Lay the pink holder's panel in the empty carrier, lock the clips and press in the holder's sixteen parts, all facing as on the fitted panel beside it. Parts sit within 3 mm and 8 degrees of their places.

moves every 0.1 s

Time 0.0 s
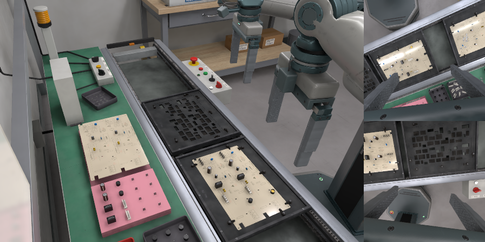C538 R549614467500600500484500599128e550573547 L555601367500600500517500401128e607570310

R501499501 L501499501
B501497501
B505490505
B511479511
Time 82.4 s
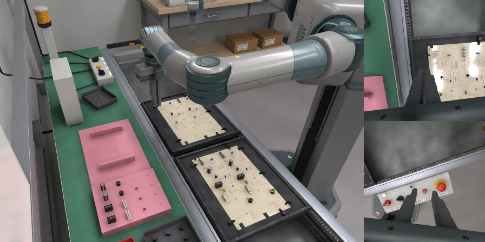C538 R513629575500600500504500600036e556576647 L477657482500600500587500549005e517585404

L508512556
L506519540
L504518522
hold
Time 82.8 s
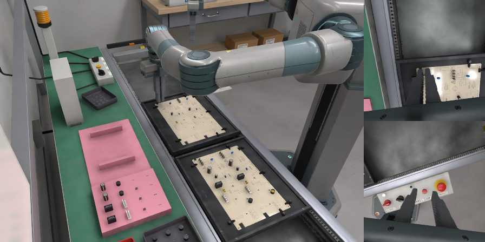C538 R513629576500600500504500600036e556576647 L479662495500600500587500549005e513588417

hold
hold
L501499499
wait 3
L500499497
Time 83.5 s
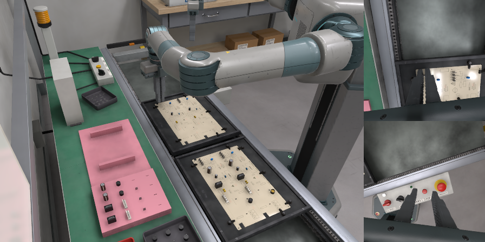C538 R513629576500600500504500600036e556576647 L479663496500600500587500549005e513588418

hold
hold
hold
hold
L501503499
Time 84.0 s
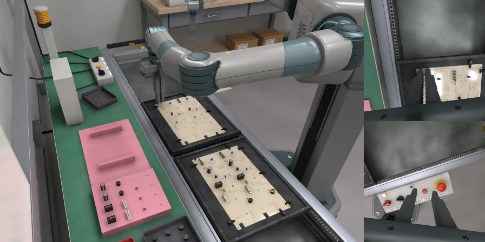C538 R513629576500600500504500600036e556576647 L479663495500600500587500549005e513588417

L501506499
L501507499
L501506499
L501504499
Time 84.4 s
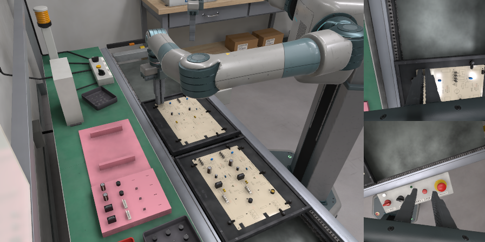C538 R513629576500600500504500600036e556576647 L479665495500600500587500549005e513589417

L501504499
L501503499
L501503499
hold
hold
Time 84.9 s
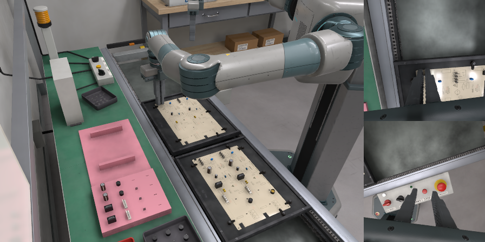C538 R513629576500600500504500600036e556576647 L479666495500600500587500549005e513590417

L501501499
L501500499500499500515
L501500499500499500504
hold
L501499499500500500500
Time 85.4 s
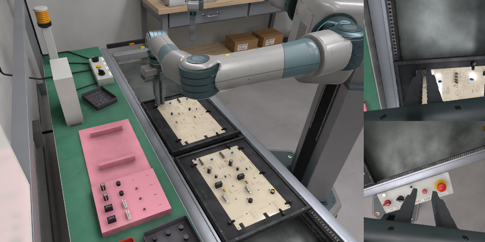C538 R513629576500600500504500600036e556576647 L479666495500600500587500549009e513590417

hold
hold
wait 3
L501493499
L501485498
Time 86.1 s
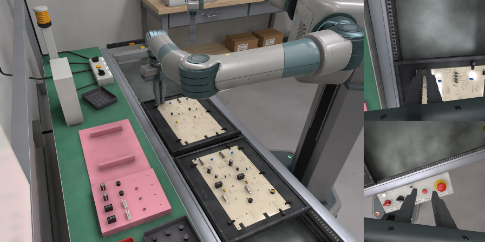C538 R513629576500600500504500600036e556576647 L479666495500600500587500549009e513590417

L500475490
L499471479500500501507
L498475461
L498484445499501501500
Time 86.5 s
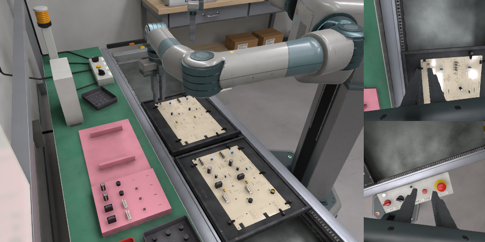C538 R513629576500600500504500600036e556576647 L478657487499600500587501549016e514585412

L497491433499501501500
L497494429499501501500
L497495428
L497495429499500501500
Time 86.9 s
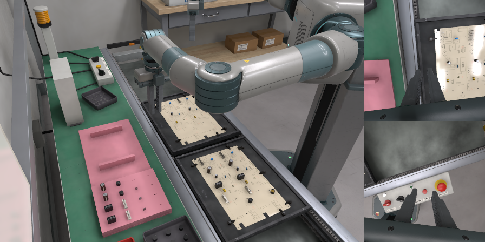C538 R513629575500600500504500600036e556576647 L477655467498600499588502548016e522584394

Re498501498 L497495429499500501500e528495455
L496494429499501502500e529493457
L496494429
L496494429499501502500
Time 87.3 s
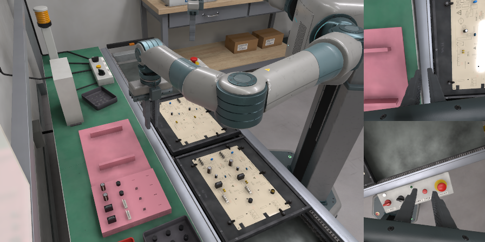C538 R513629575500600500504500600036e556576647 L475654440496600499588504547016e532582378

L497494429
L497495429498500501500
L497495429498500501500
L496495430
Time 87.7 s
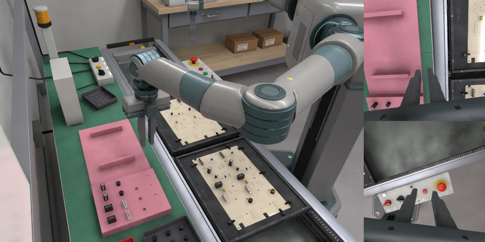C538 R513629575500600500504500600036e556576647 L473652417495600498588506547016e543582366

L496494430499500502500
L496494430499501502500e526497478
L497494429e524497482
L497495431498501502500e521497485
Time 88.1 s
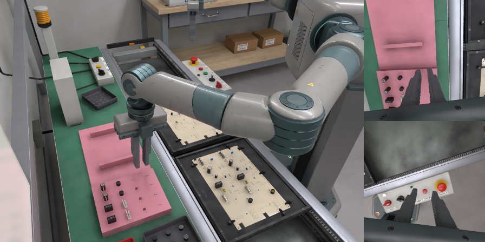C538 R513629575500600500504500600036e556576647 L472651393493600497588508546016e552581358

L498501441e516501488
L498506454e511503493
L499507473
L500504487
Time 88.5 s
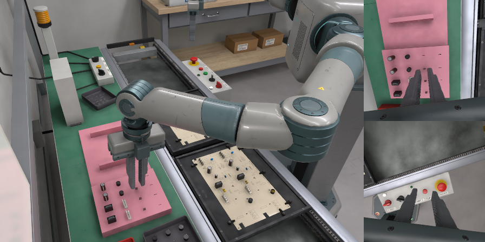C538 R513629575500600500504500600036e556576647 L471652378492600496588509546016e557582355

hold
hold
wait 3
L501498502
hold
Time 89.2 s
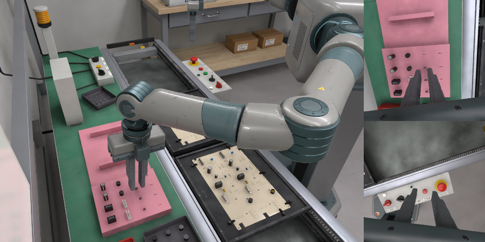C538 R513629575500600500504500600036e556576647 L471653378492600496588509546016e558582355

hold
hold
hold
L501508501
L501516501
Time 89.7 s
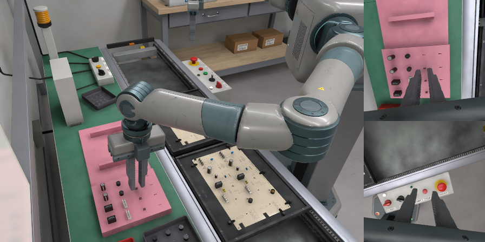C538 R513629575500600500504500600036e556576647 L471653378492600496588509546016e558582355

L501518501
L500512501
hold
L501501501
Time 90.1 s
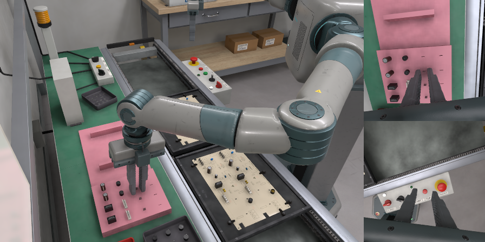C538 R513629575500600500504500600036e556576647 L471658378492600496588509546016e557584355

hold
L501499500500500501484
hold
L501499500
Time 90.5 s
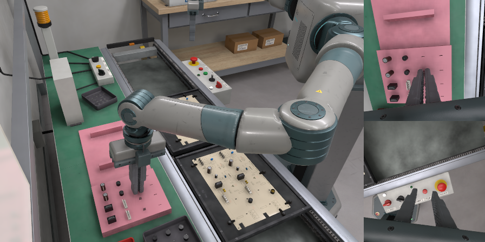C538 R513629575500600500504500600036e556576647 L471658378491600496588510546005e558584355

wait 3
L501497500
L501494500
L501490500
L501485502
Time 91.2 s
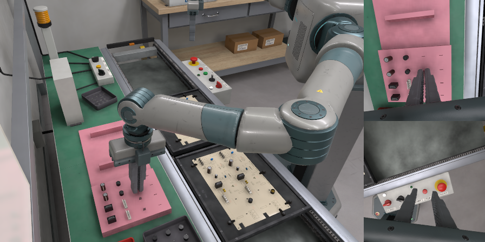C538 R513629575500600500504500600036e556576647 L470656378491600496588510546005e558583355

L502481512
L503480524500500499500
L505486542
L506493556500499499500
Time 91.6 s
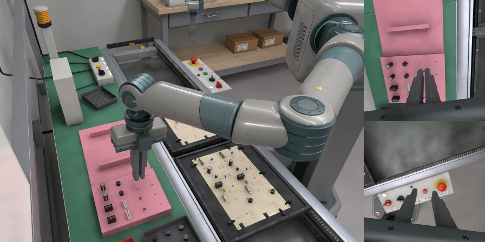C538 R513629575500600500504500600036e556576647 L471651387492600496588509546005e556582356

L507500566e477499516
L507502569501499499500e473500520
L507503569e472499521
L507503569
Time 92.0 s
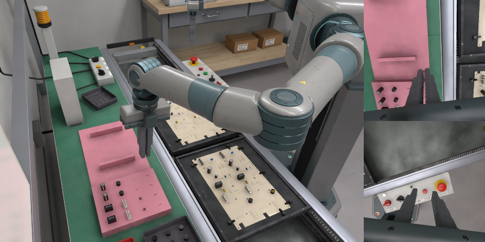C538 R513629575500600500504500600036e556576647 L473652407492600496588509547005e549581361

L507504569501500499500
L507504569
L507504569501499499500
L507503569
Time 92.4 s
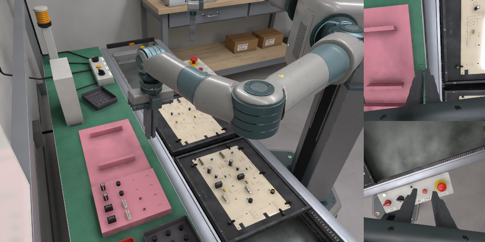C538 R513629575500600500504500600036e556576647 L475654433493600496588508548005e539582370

L507503569e467500538
L507503569501500499500
L508503569
L507503569
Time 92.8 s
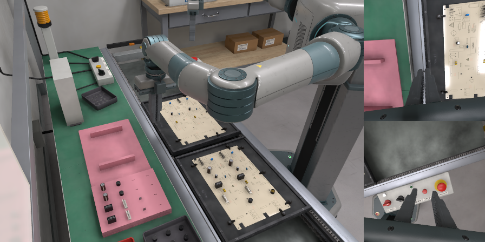C538 R513629575500600500504500600036e556576647 L478655456494600497588507548005e528582384

L507504569
L507504569501499500500
L507503569
L507505566501499499500
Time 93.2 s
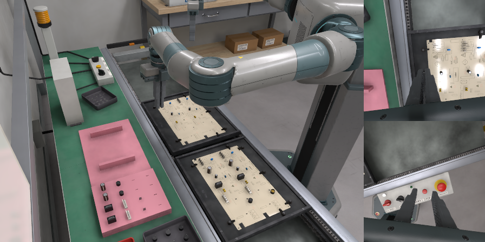C538 R513629575500600500504500600036e556576647 L480656476495600497587506549005e518584401

L506512553
L505520537
L503518519
hold
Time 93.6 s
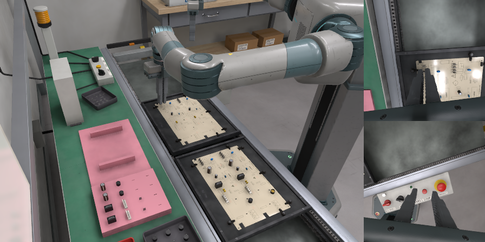C538 R513629576500600500504500600036e556576647 L481662491496600497587505549005e514588413

hold
hold
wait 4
L501499498
hold
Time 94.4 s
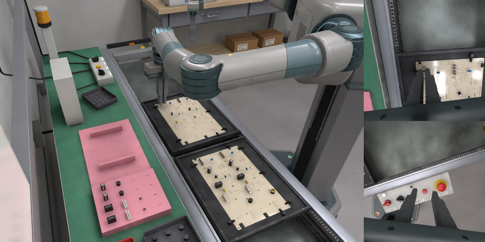C538 R513629576500600500504500600036e556576647 L481663491496600498587505549005e514588413

hold
hold
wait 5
L501503500
L501506500
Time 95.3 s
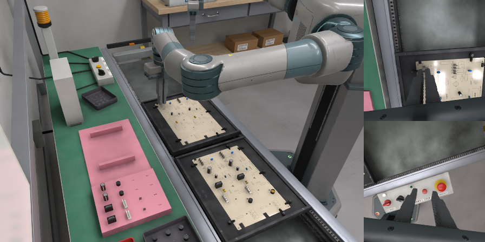C538 R513629576500600500504500600036e556576647 L481663491496600498587505549005e514588413

L501507500
L501506499
L501504499
L501504499
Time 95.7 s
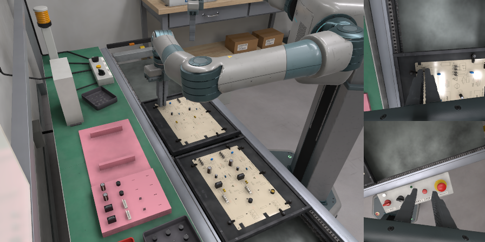C538 R513629576500600500504500600036e556576647 L481665491496600498587505549005e514590413

L501503499
L501503499
L501503499
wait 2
L501501499
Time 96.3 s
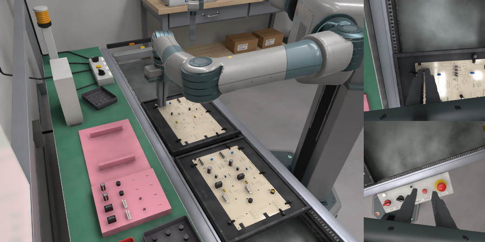C538 R513629576500600500504500600036e556576647 L481666491495600498587505549005e514590413

L501501499500500500514
L501500499500500500504
hold
hold
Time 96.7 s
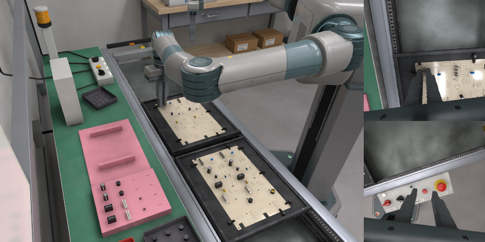C538 R513629576500600500504500600036e556576647 L481666491495600498587505549008e514590413

hold
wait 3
L501494499
L501487497
L500476489
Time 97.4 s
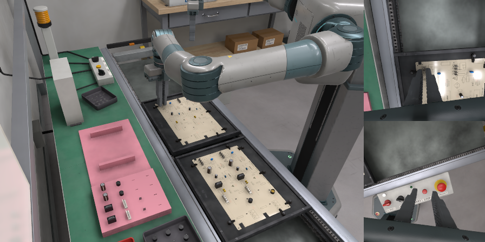C538 R513629576500600500504500600036e556576647 L481664491495600498587505549008e514590413

L500470478500500500508e505480482
L499475459
L498484442500501501500
L497492431
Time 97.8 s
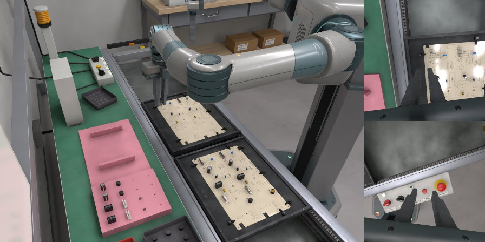C538 R513629576500600500504500600036e556576647 L480656477495600498587506548016e517584403

L497494427
L497494427499500500500
L498494427499500500500
L498495427
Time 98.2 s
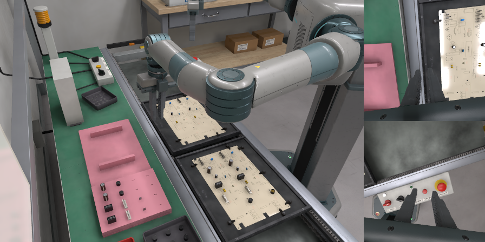C538 R513629575500600500504500600036e556576647 L479655453494600497587506548016e527583385

L498495426499501501500e534495456
L497495426
L497494427
L497495427
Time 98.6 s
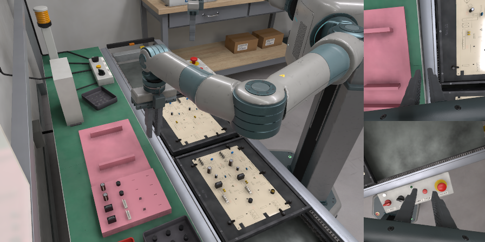C538 R513629575500600500504500600036e556576647 L477653428493600497588507547016e539582370

L498495427499500501500
L498495427
L498495427
L497494427499501501500e527497479
